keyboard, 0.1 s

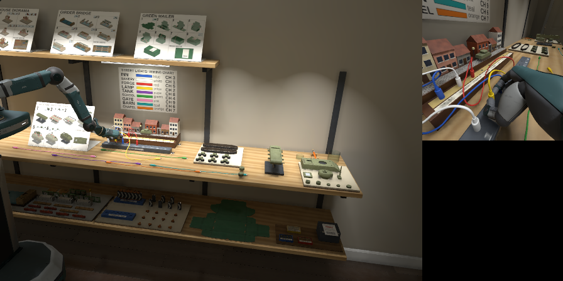R -609 771 2034, 0 77 64, 100 -5 6, 2, tips 17 34 107, 18 57 108, 7 45 63. Base. Camera 822, 1 35 94, 100 -4 0

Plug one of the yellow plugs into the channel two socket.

> f2 x2
